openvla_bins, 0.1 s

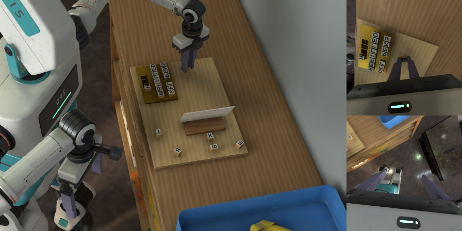R -220 186 1366, -7 62 78, -37 71 -60, 128. L 52 -178 1990, -6 62 78, 77 -47 44, 21. Base. Camera 1507, 7 -62 -78

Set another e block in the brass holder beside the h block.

128 128 128 128 128 128 255 126 128 126 126 146 150 0 128 128 128
